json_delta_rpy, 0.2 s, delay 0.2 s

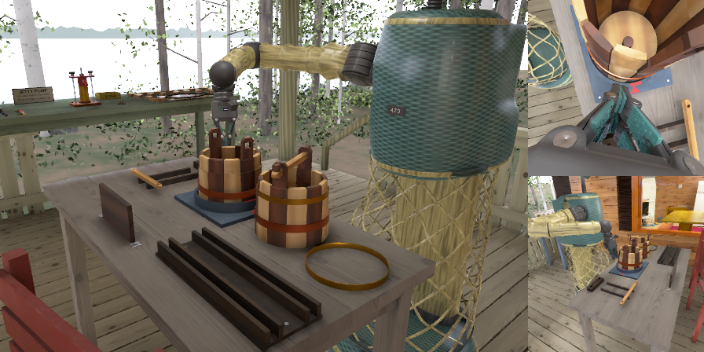R 544 -390 922, 13 21 -97, 85 -53 0, 0. Base. Camera 1326 687 1271, -63 -71 -32, -75 66 1

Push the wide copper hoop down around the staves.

{"arm": {"position": {"x": 0.3, "y": 0.2, "z": -4.5}}, "base": {"forward": -0.2, "left": 0.0, "turn_left": -0.1}}
